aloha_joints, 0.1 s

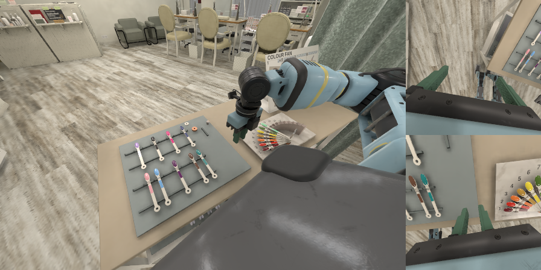R joints 120 79 -88 129 90 -92 51, 383 -361 110, -1 -2 -100, -2 -100 2, 24. L joints 146 59 -85 114 -67 108 -120, 423 287 301, 0 0 -100, 0 -100 0, 110. Torso joints 345. Base. Head -37 47. Camera 198 -48 485, 54 -41 -73, -61 -79 0
[2.551, 1.029, -1.482, 1.993, -1.165, 1.887, -2.102, 1.00, 2.088, 1.382, -1.533, 2.256, 1.572, -1.604, 0.897, 0.22, 0.345, 0.000, 0.000, 0.000, -0.652, 0.820]

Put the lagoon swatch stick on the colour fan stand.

[2.550, 1.029, -1.482, 1.993, -1.165, 1.886, -2.102, 1.00, 2.092, 1.220, -1.557, 2.262, 1.561, -1.590, 1.108, 0.22, 0.345, 0.000, 0.000, 0.000, -0.651, 0.820]
